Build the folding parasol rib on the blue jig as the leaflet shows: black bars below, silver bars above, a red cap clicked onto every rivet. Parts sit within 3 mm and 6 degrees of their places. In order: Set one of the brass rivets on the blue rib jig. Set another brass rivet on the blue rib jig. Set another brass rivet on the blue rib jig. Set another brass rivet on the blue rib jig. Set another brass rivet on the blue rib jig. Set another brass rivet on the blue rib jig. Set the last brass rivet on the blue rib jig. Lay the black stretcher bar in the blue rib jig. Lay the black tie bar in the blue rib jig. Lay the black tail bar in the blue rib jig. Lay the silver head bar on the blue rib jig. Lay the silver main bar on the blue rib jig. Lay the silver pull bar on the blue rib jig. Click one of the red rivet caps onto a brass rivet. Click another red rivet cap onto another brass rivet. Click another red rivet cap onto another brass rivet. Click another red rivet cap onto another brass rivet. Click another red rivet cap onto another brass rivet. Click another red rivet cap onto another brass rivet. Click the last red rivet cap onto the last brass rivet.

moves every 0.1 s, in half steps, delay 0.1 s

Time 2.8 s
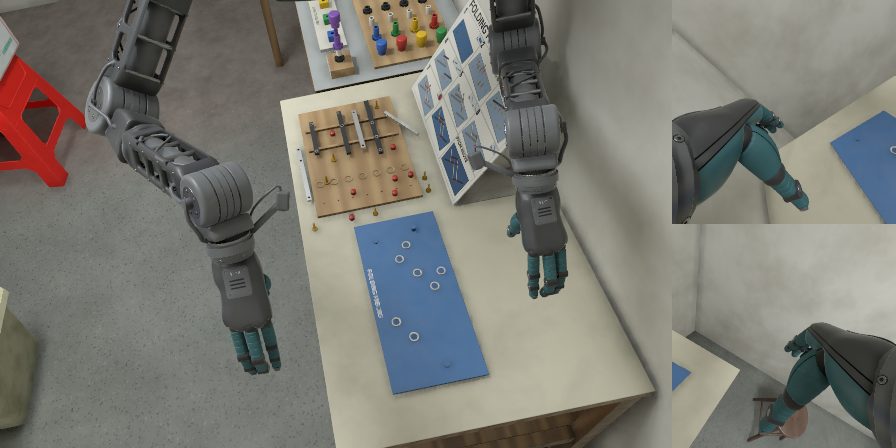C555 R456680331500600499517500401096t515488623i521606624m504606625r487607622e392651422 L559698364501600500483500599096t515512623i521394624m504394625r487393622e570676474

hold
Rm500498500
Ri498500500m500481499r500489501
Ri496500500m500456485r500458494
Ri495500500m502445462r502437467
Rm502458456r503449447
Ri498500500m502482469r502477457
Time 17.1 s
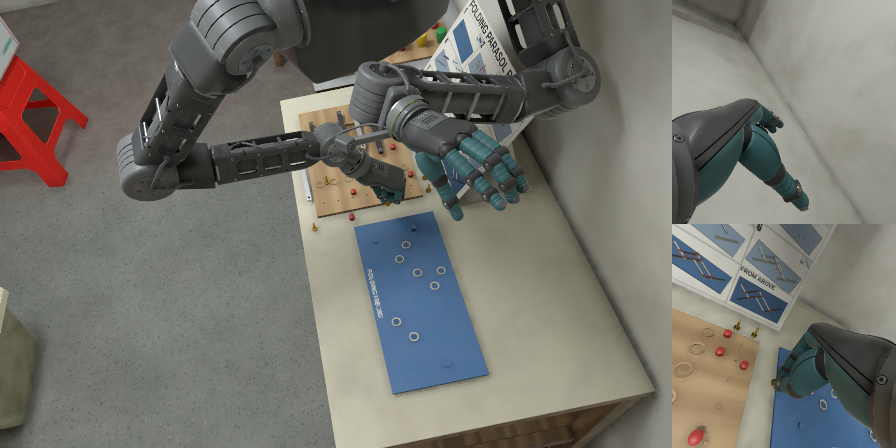C555 R504745436500600500600500490000t515537624i516554626m506544570r490541563e397673409 L531635348548554431470584545096t515512623i521394624m504394625r487393622e578661428

hold
hold
hold
R504486493
R506472481501502498500
R514470459
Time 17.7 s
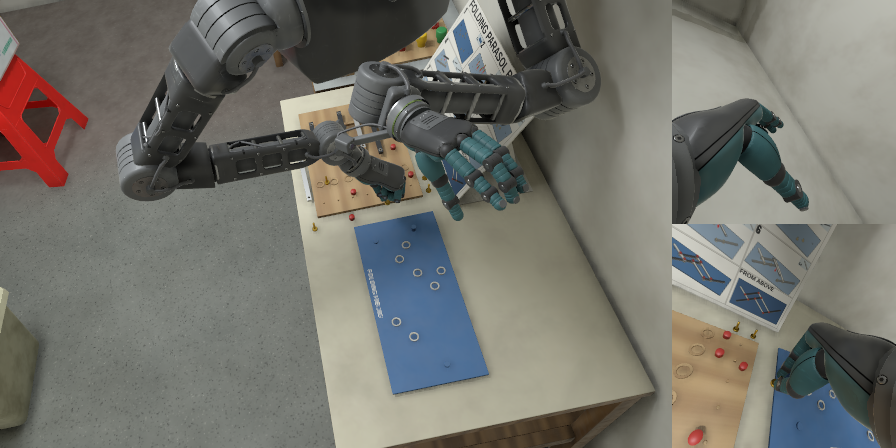C555 R505743436500600500600500490000t515537624i516554626m506544570r490541563e397673409 L531635348548554431470584545096t515512623i521394624m504394625r487393622e578661428

R520478436500504500500
R530490418498506499500
R531506414
R526522430501504498500
R516534453
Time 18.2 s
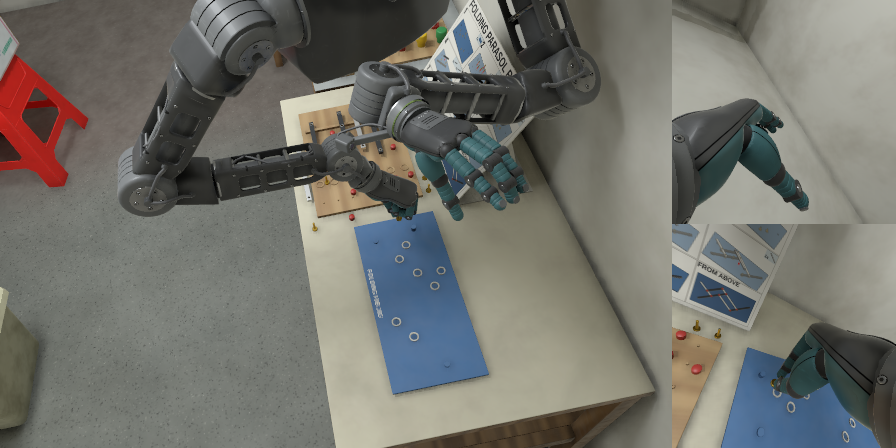C555 R511739419501600500599499487000t515537624i516554626m506544570r490541563e400673399 L531635348548554431470584545096t515512623i521394624m504394625r487393622e578661428

R508538478
R502534494
R500526500
R499520502
R500516500
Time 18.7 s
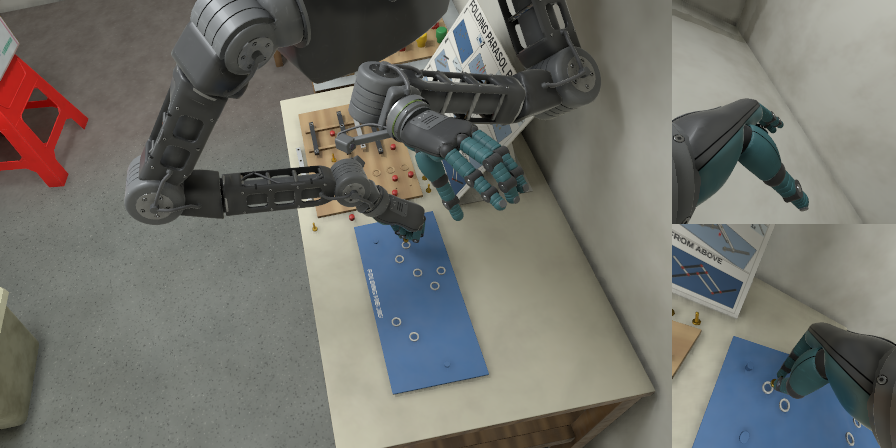C555 R513747412502600500599498485000t515537624i516554626m506544570r490541563e403675397 L531635348548554431470584545096t515512623i521394624m504394625r487393622e578661428

R502512501
hold
hold
hold
R498504499
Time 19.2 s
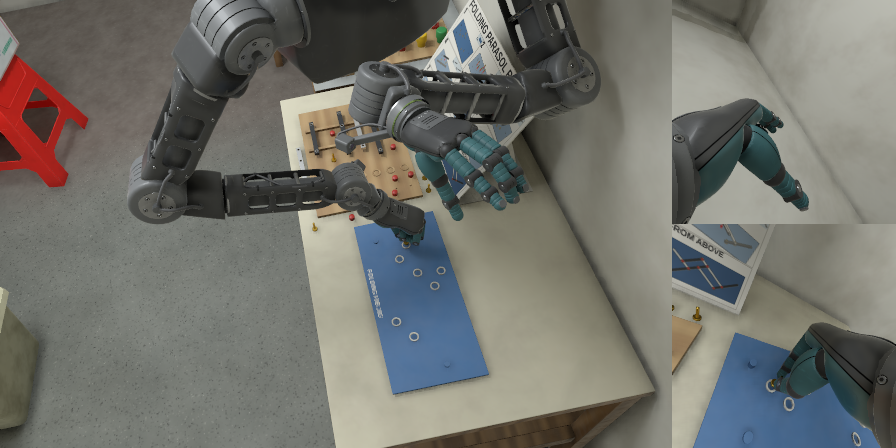C555 R513750412502600500599498485000t515537624i516554626m506544570r490541563e403676398 L531635348548554431470584545096t515512623i521394624m504394625r487393622e578661428

R498508499
R500510500
R502510501
R499510502
R499508502t500503499i500497499m500500499r500500499
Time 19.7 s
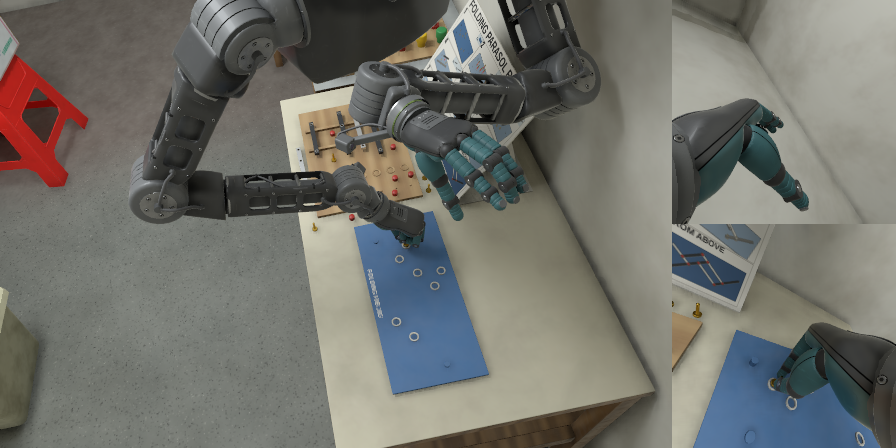C555 R513752412502600500599498485000t515537624i516554626m506544570r490541563e403676399 L531635348548554431470584545096t515512623i521394624m504394625r487393622e578661428

R500504500t500501500i500499500
Rt500499500i500501500m500500501r500500501
Rt500497500i499503500m500500501r500500501
Rt500495500i499506500
Rt500493500i499509500m500500502r500500501
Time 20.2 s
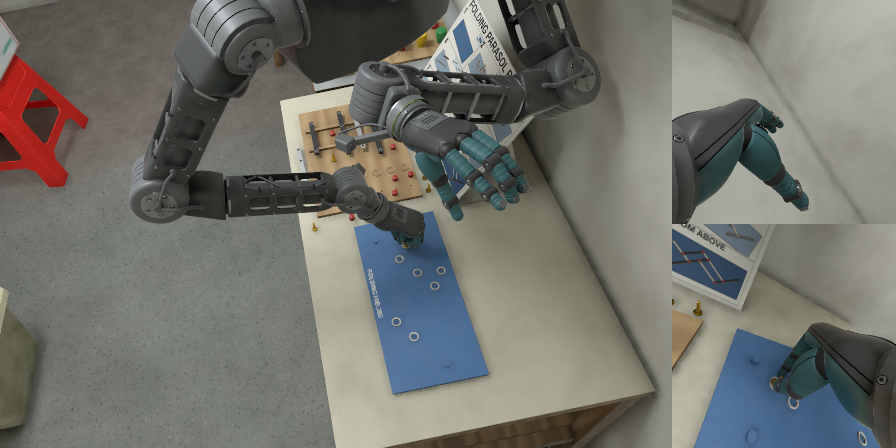C555 R513753413502600500599498485000t515535625i516555626m506544571r490541563e404676399 L531635348548554431470584545096t515512623i521394624m504394625r487393622e578661428

Rt500497500i499506499r500499502
Rm500500502r500499502
Rm500500502r500499502
Rr500500501
R500496500t500501500r500500501
R500484500
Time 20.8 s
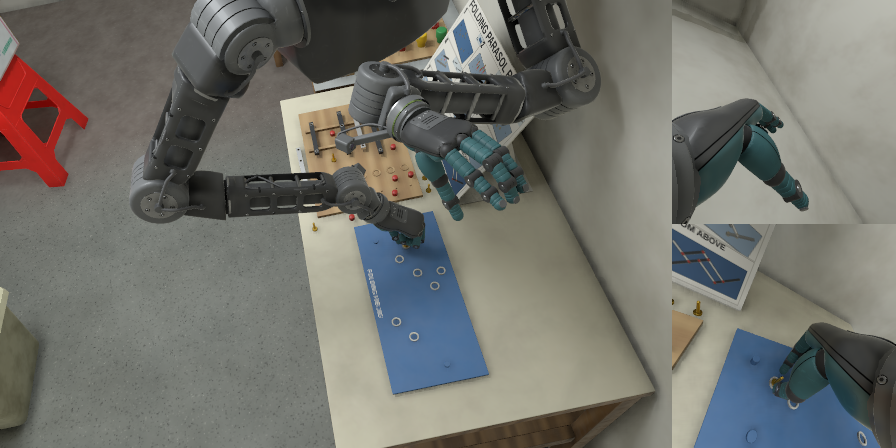C555 R513753412502600500599498485007t515531625i515562625m506544574r490540566e404676399 L531635348548554431470584545096t515512623i521394624m504394625r487393622e578661428

R498474499
R498472499e495494488
R500476500e496494489
R502484501e498498496
Re500498500
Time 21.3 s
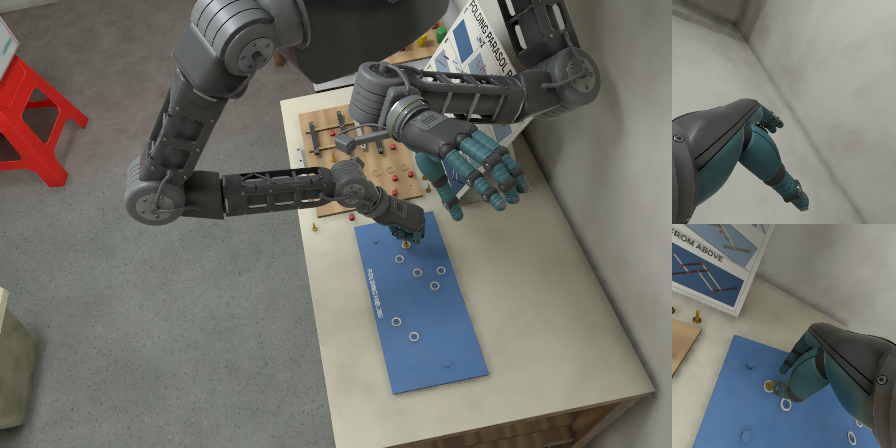C555 R513747412502600500599498485006t515532625i515562625m506544574r490540566e402675397 L531635348548554431470584545096t515512623i521394624m504394625r487393622e578661428

hold
hold
R503488508
R509474521
R521472544499498502500
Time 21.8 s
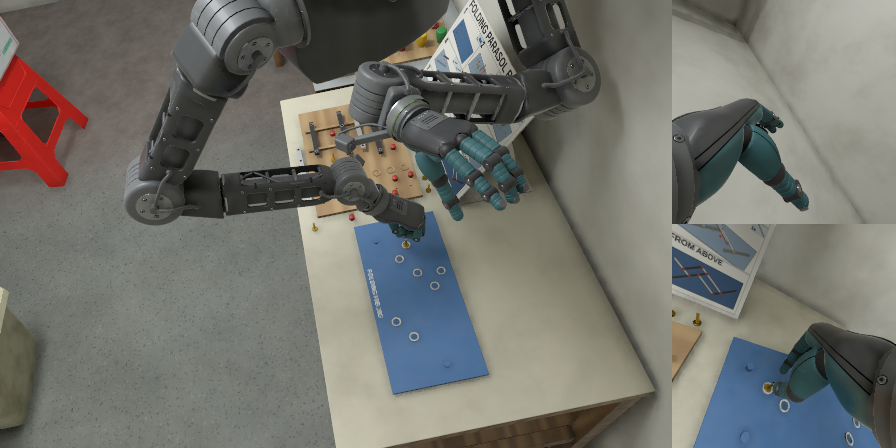C555 R513746413502600500599498485006t515532625i515562625m506544574r490540566e402675397 L531635348548554431470584545096t515512623i521394624m504394625r487393622e578661428

R531476566
R538484585500498500500
R540494592500496500500
R540502595
R541506590499496502500e548532561
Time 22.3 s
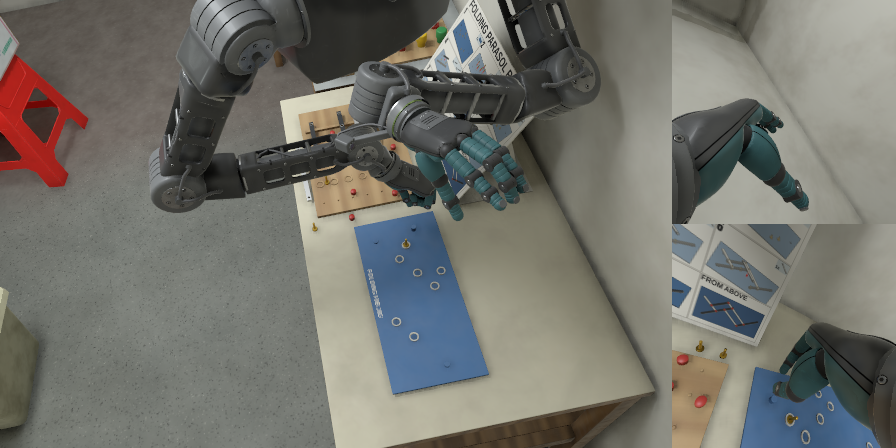C555 R521741431501600500599499488006t515532625i515562625m506544574r490540566e409682410 L531635348548554431469584545096t515512623i521394624m504394625r487393622e578661428

R535512579
R529520559500498500500
R516526537
R507528519500498500500
R502524507
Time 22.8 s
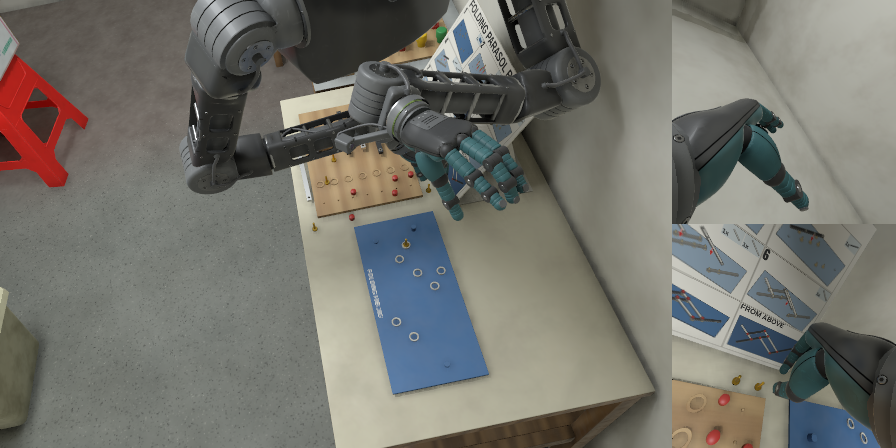C555 R529745450500600499599500490006t515532625i515562625m506544574r490540566e419688423 L531635348548554431470584545096t515512623i521394624m504394625r487393622e578661428

R502520501
R500516500
R500512500
hold
hold
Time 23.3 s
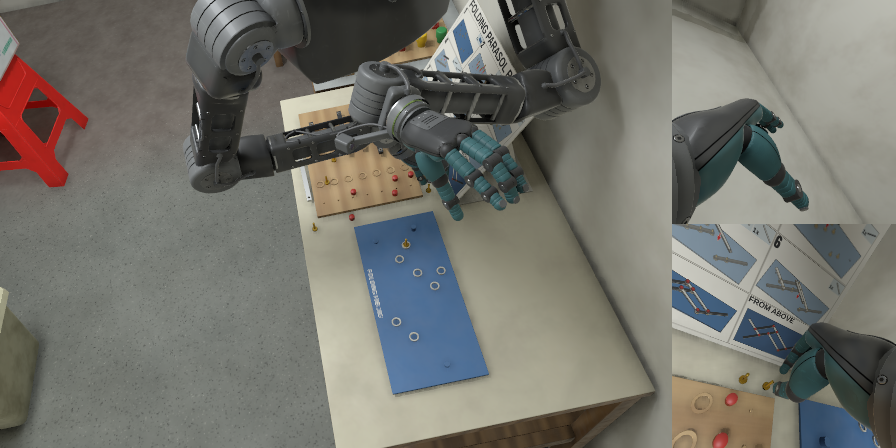C555 R529750451500600499600500490006t515532625i515562625m506544574r490540566e420689424 L531635348548554431470584545096t515512623i521394624m504394625r487393622e578661428

hold
R500506503
R499514504
R499518504
R499520504
R500516503
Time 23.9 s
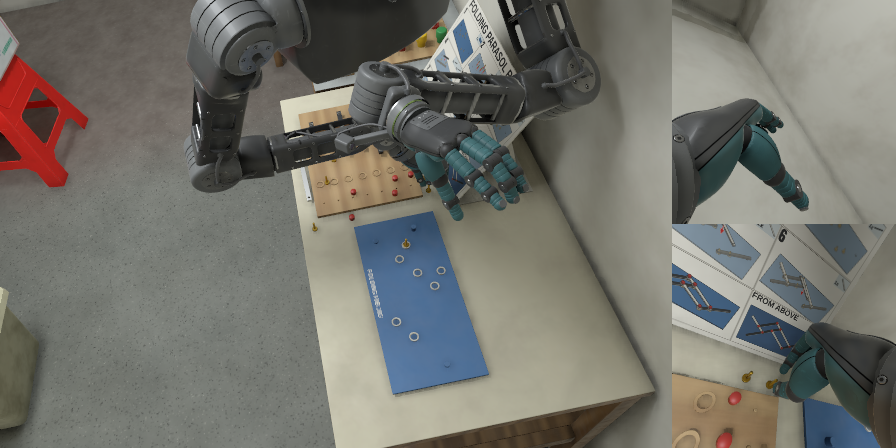C555 R529753452500600499600500490006t515532625i515562625m506544574r490540566e420689424 L531635348548554431470584545096t515512623i521394624m504394625r487393622e578661428

R500512500
hold
hold
Rt500505500i500496500
hold
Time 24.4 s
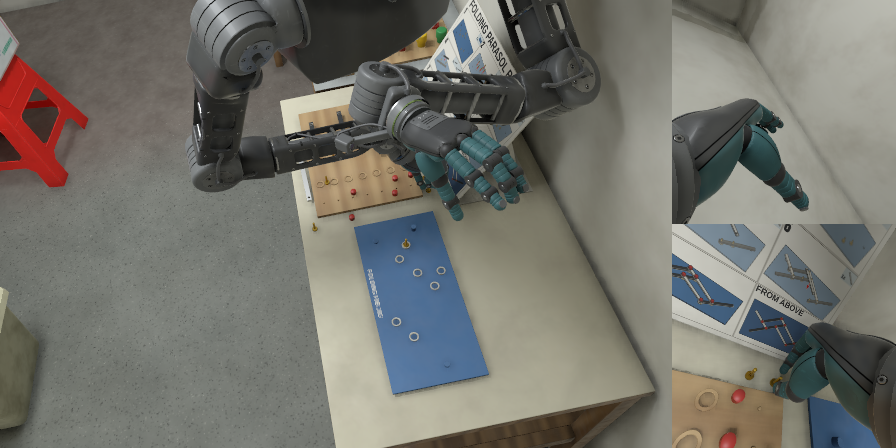C555 R529755452500600499600499490006t515532625i515562625m506544574r490540566e421689424 L531635348548554431470584545096t515512623i521394624m504394625r487393622e578661428

Rt500506500i500496500
Rt500505500i500496500
Rt500505500i500496500
Rt500505500i500496500
Rt500503499i500499499
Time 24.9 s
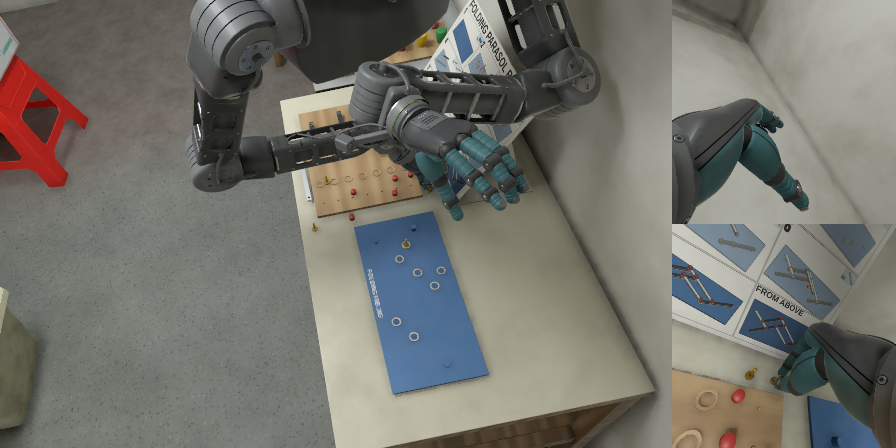C555 R529755452500600499600499490000t515539625i516557626m506544574r490540566e421689424 L531635348548554431470584545096t515512623i521394624m504394625r487393622e578661428

Rt501505498i501496498m500500498r500500498
Rt501504498m500500497
R500492500t501505499i501495499m500500497r500500497
R500482500m500500497r500501498
R500474500
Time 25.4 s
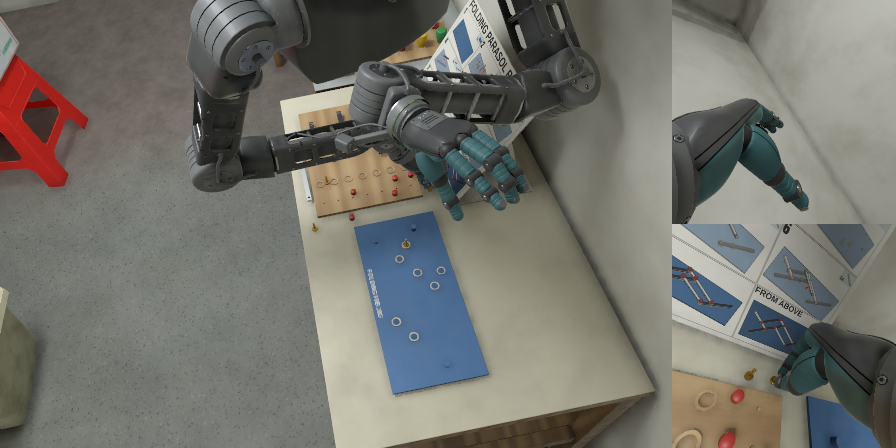C555 R529754452500600499600499490000t515540625i516556625m506544571r490540563e421689424 L531635348548554431470584545096t515512623i521394624m504394625r487393622e578661428

R502468501
R502464501
R499466502
R497476500e498500493
R500484500
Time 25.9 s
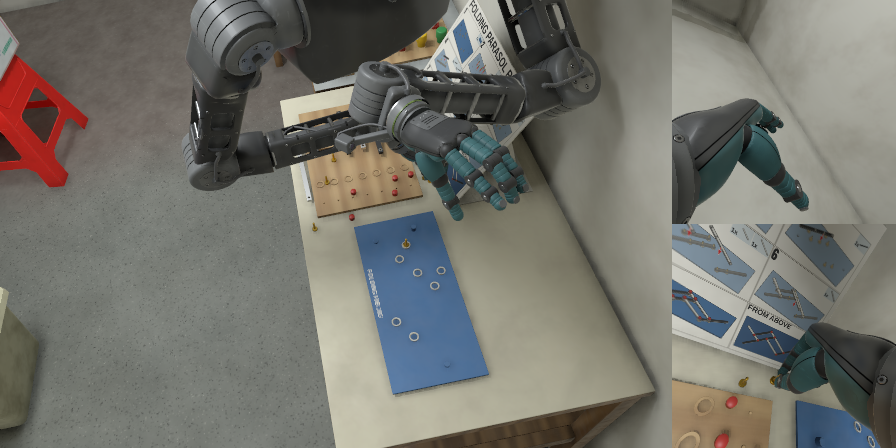C555 R529745452501600499600499490000t515541625i516556626m507544570r490541563e419688425 L531635348548554431470584545096t515512623i521394624m504394625r487393622e578661428

hold
hold
hold
hold
R496486489
R490474475
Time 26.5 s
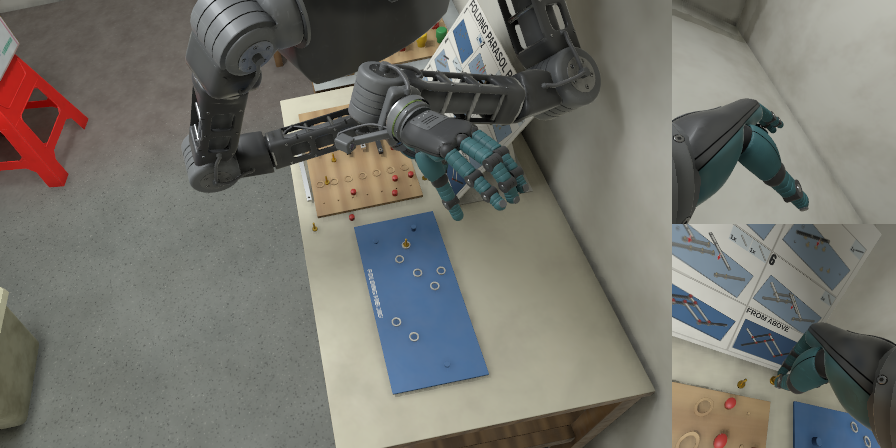C555 R529744452500600499600499490000t515541625i516556626m507544570r490541563e419688424 L531635348548554431470584545096t515512623i521394624m504394625r487393622e578661428

R478474452501502498500
R467480430
R460486414501502498500
R457492406501502498500
R455498401501504498500
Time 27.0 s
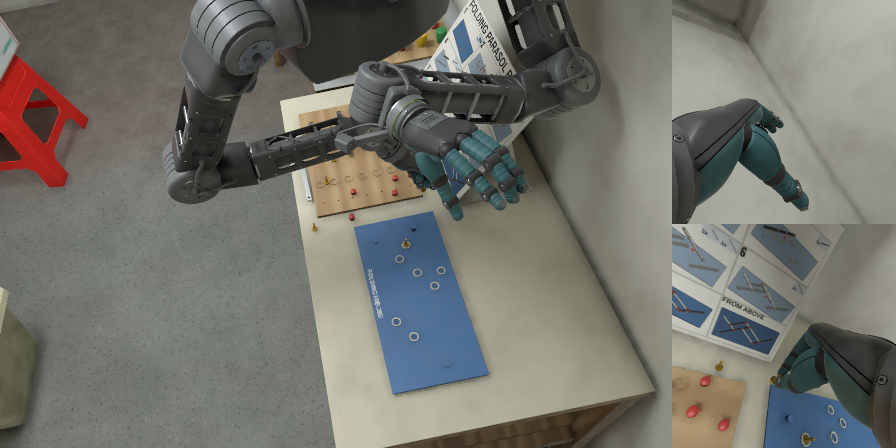C555 R523738437502600500599499489000t515541625i516556626m507544570r490541563e411684413 L531635348548554431470584545096t515512623i521394624m504394625r487393622e578661428

R455502401501504498500
R457506403501504498500
R458512407
R464522422500502500500
R474530441
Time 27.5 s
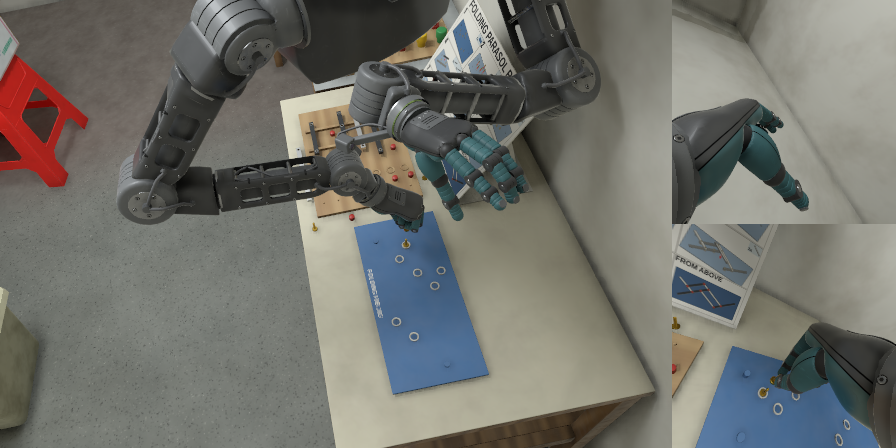C555 R511739411503600501599497486000t515541625i516556626m507544570r490541563e399671394 L531635348548554431470584545096t515512623i521394624m504394625r487393622e578661428

R485534469
R493534489
R498530499e506506500
R500522500
R501514498
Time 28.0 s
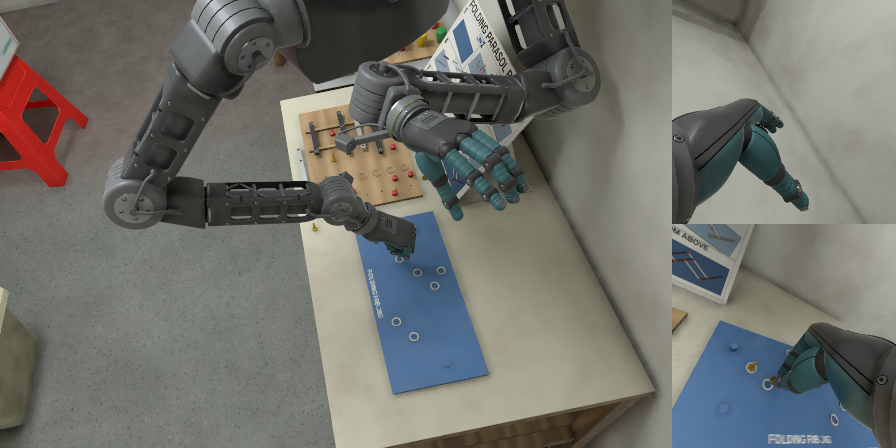C555 R507747403503600501599498486000t515541625i516556626m507544570r490541563e398668390 L531635348548554431470584545096t515512623i521394624m504394625r487393622e578661428

R500512503
R500506503
R500502500
hold
hold
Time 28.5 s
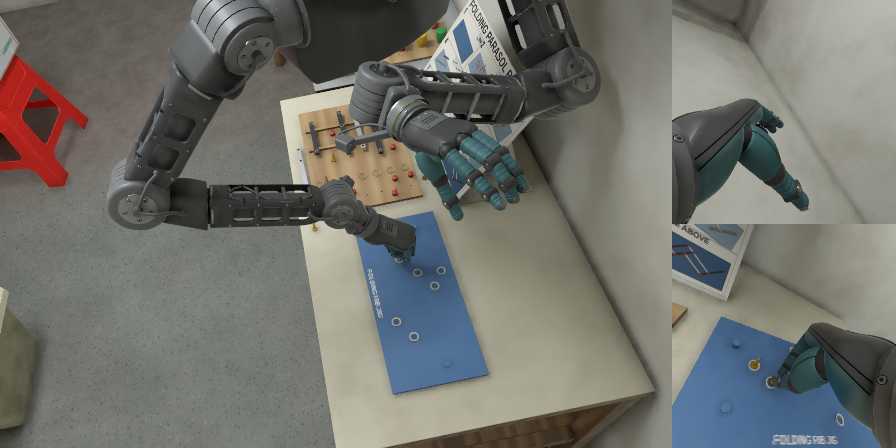C555 R508750403503600501599497486000t515541625i516556626m507544570r490541563e399669391 L531635348548554431470584545096t515512623i521394624m504394625r487393622e578661428

R500504500501500498500
R500508500
R500510500
R500512500
R500510500
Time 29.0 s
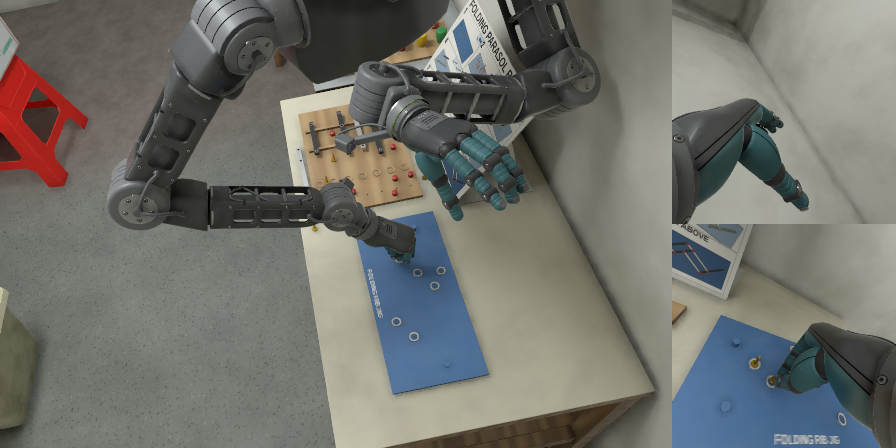C555 R508751403503600502599497486000t515541625i516556626m507544570r490541563e399669391 L531635348548554431470584545096t515512623i521394624m504394625r487393622e578661428

R500506500t500503499i500497499r500500499
Rt500501500i500499500
Rt500499500i500501500r500500501
Rt500497500i500503500r500500501
Rt500495500i500505500
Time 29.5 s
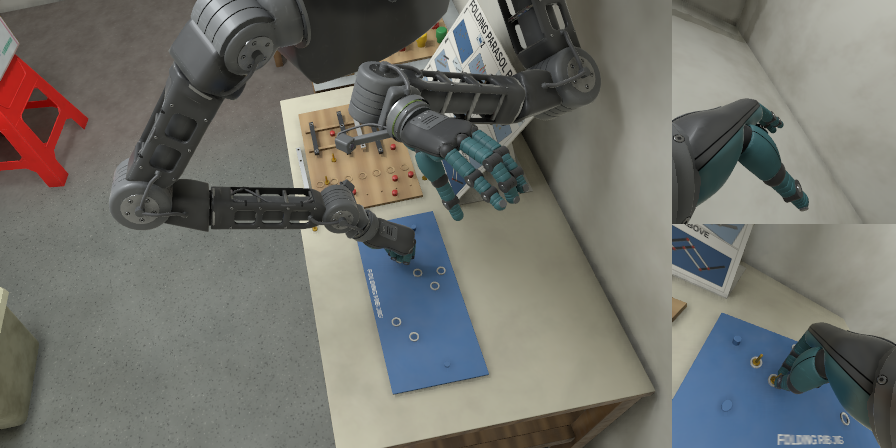C555 R508753403504600502599497486000t515540625i516557626m507544570r490541562e400670391 L531635348548554431470584545096t515512623i521394624m504394625r487393622e578661428

Rt500491500i499507500m500500502r500500501
Rt500493500i499503500m500499503r500499502
Rm500499503r500499503
Rt500499500m500500502
Rm500500502
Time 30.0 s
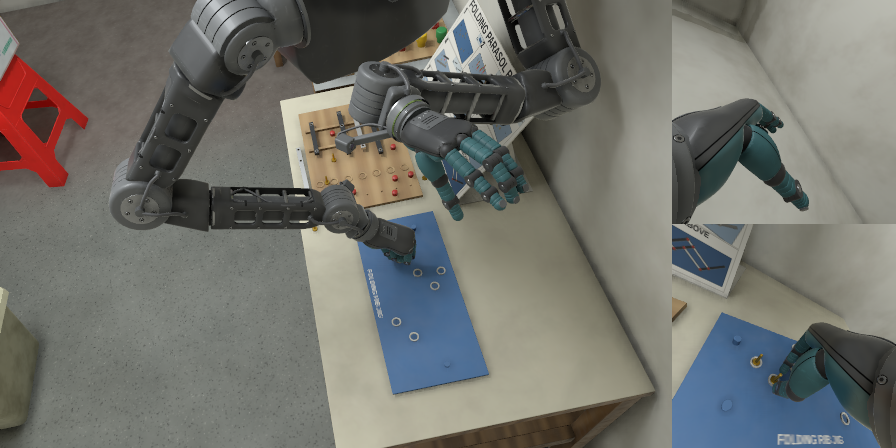C555 R508753403503600502599497486007t515531625i515562626m507543573r490540565e400670391 L531635348548554431470584545096t515512623i521394624m504394625r487393622e578661428

R500498500
R500486500
R500472500
R498470499
R500474500
R500484500
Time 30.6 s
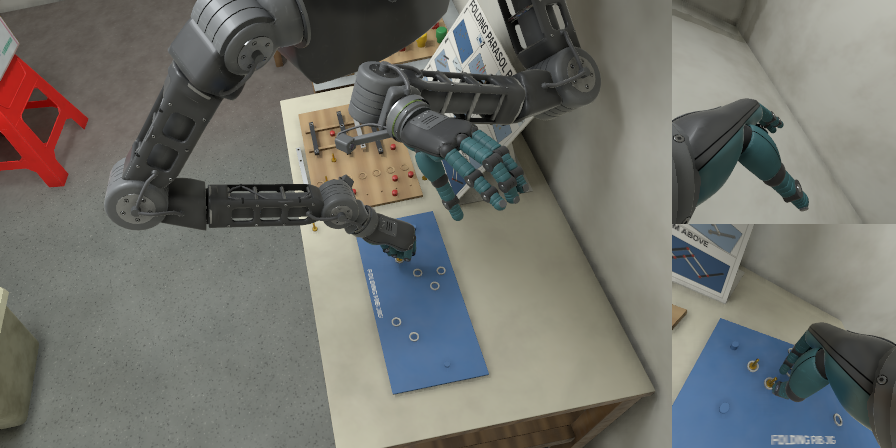C555 R508748403503600502599497486007t515531625i515562626m507543574r490540566e398668390 L531635348548554431470584545096t515512623i521394624m504394625r487393622e578661428

hold
hold
hold
R493488505500502500500
R480476512
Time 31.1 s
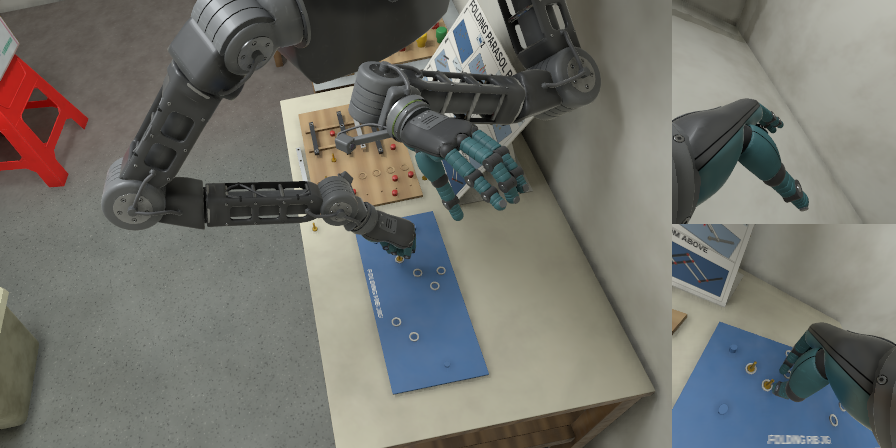C555 R507746403503600502599497485007t515531625i515562626m507543574r490540566e398667390 L531635348548554431470584545096t515512623i521394624m504394625r487393622e578661428

R454474524499504502500
R433478535499508502500
R418486543499510502500
R412492548499512502500
R408498550500512503500e455434525
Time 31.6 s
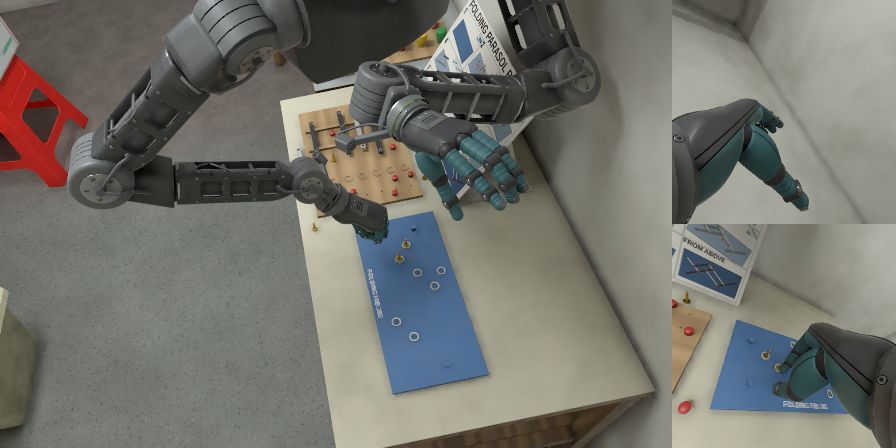C555 R492740411503600501598498479007t515531625i515562626m507543574r490540566e388657394 L531635348548554431470584545096t515512623i521394624m504394625r487393622e578661428

R406500552500514503500e462434520
R409506548497514503500e471442509
R412510548497512503500e484454491
R425516541499508502500e494472482
R443520530500506500500t500500499e500488484
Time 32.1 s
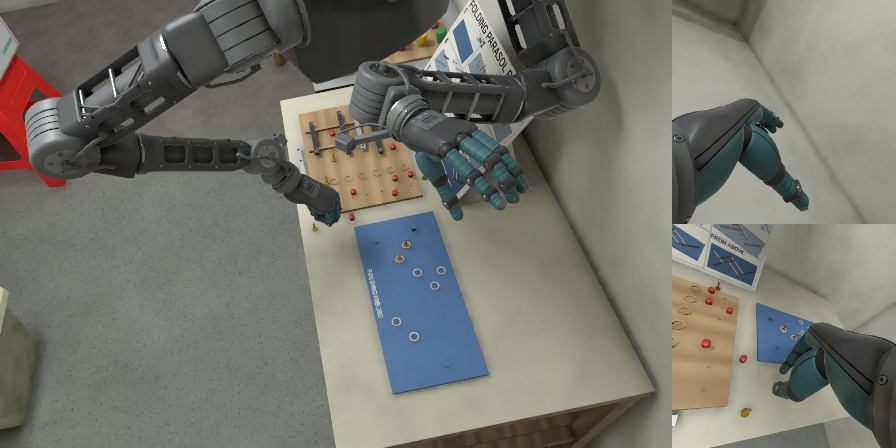C555 R467741424501600500595499468007t515531625i515562626m507543574r490540566e379641397 L531635348548554431470584545096t515512623i521394624m504394625r487393622e578661428

R465526520500504500500e503504497
R480528512499504502500
R492526506
R499520502
R501514498
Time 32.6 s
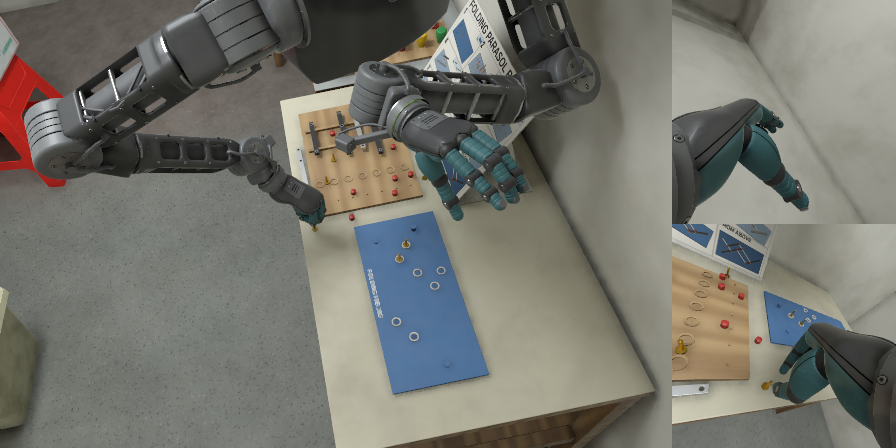C555 R460748428500600500594499465006t515531624i515562626m507543574r490540566e379641397 L531635348548554431470584545096t515512623i521394624m504394625r487393622e578661428

R500512500
hold
hold
hold
R502506501
R503512503
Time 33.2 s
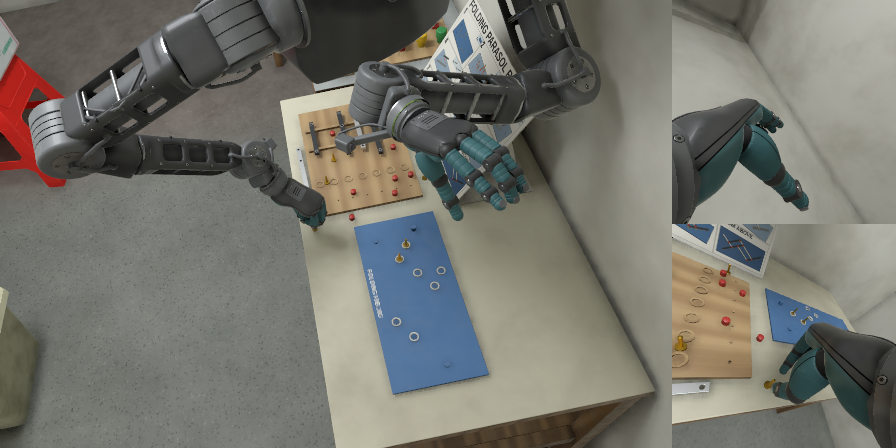C555 R460750428500600500594500465007t515531624i515562626m507543574r490540566e379643399 L531635348548554431470584545096t515512623i521394624m504394625r487393622e578661428

R503516503
R502518501
R502516501
R500512503
hold
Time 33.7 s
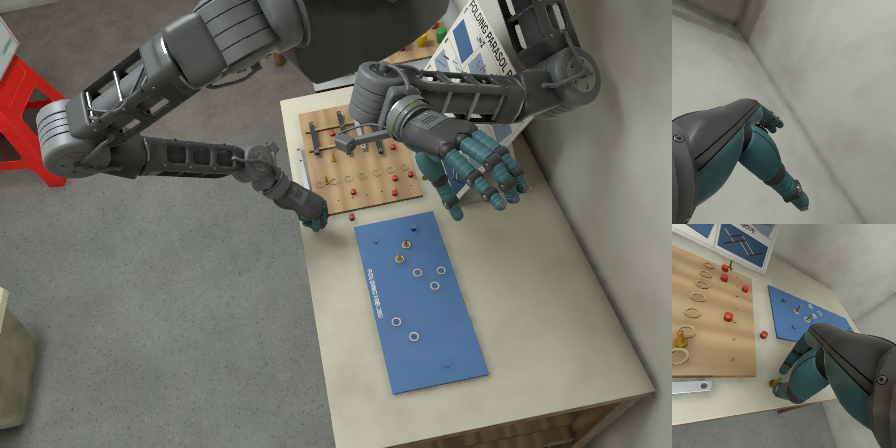C555 R460754429500600500594500465007t515531624i515562626m507543574r490540566e379645401 L531635348548554431470584545096t515512623i521394624m504394625r487393622e578661428

R500500500
Rt500504500i501494500
hold
Rt500504500i501494500
Rt500504500i501494500
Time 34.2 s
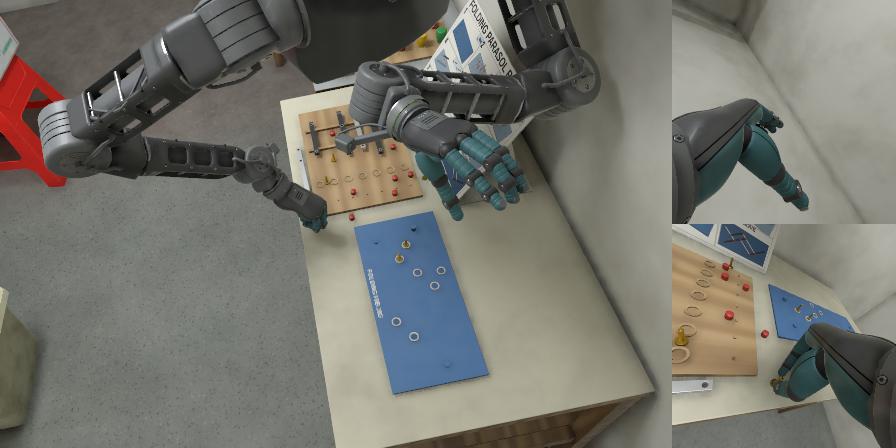C555 R460755429500600500594500465001t515535624i516557626m507543574r490540566e379646402 L531635348548554431470584545096t515512623i521394624m504394625r487393622e578661428

Rt500504500i501494499
Rt500504500i500495499
Rt500501500i500496499
Rt501503499i501495499m500500498r500500498
Rt501505498i501494498m500500497
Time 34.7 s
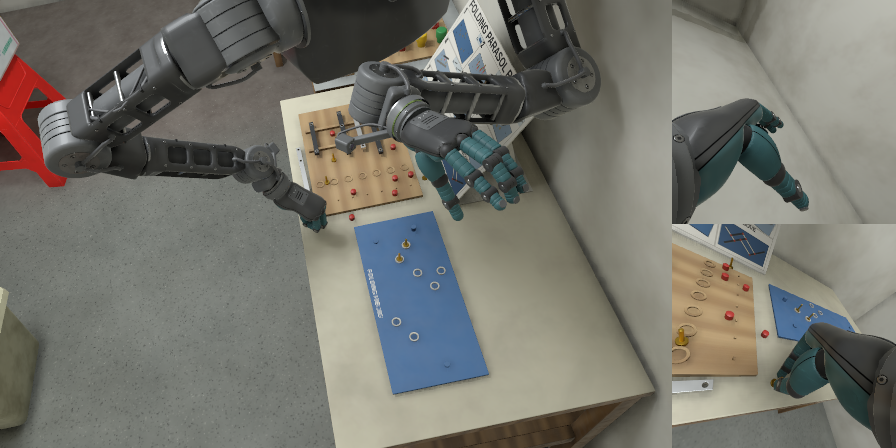C555 R460755429500600500594500465000t515536625i516553626m507543574r490540566e379646402 L531635348548554431470584545096t515512623i521394624m504394625r487393622e578661428

R500492500r500500497
R500484500m500500497r500501498
R498474499
R498468499
R500464500
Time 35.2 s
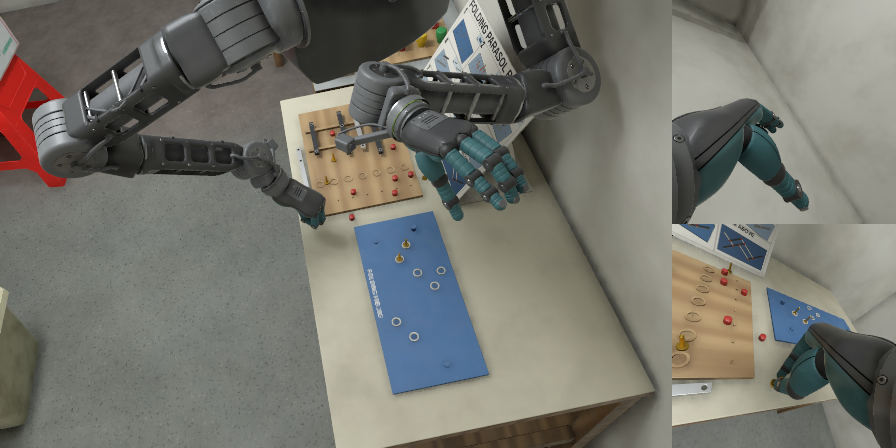C555 R460750429500600500594500465000t515537624i516553626m507543570r490541562e379644400 L531635348548554431470584545096t515512623i521394624m504394625r487393622e578661428

R500466500e501482472
R500476500e505490473
R501486498e503494479
R502492501e502498491
Re500498497
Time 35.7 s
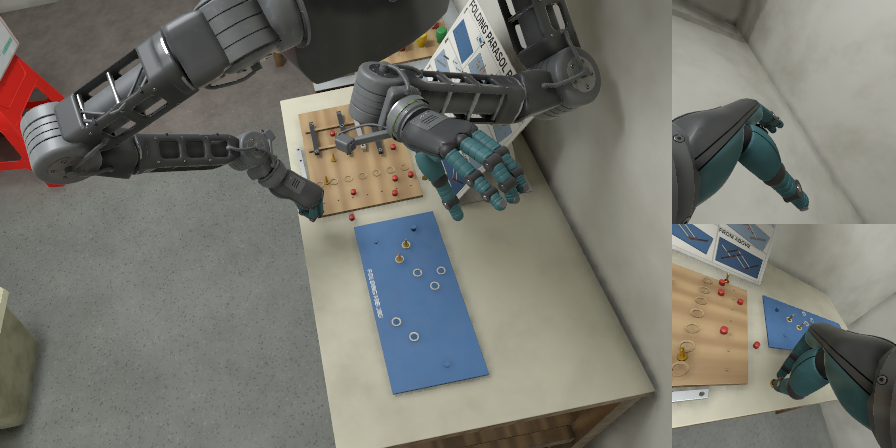C555 R460744429500600500594500465000t515537624i516553626m507543570r490541562e379640394 L531635348548554431470584545096t515512623i521394624m504394625r487393622e578661428

hold
hold
R511488493
R524476484
R547474469
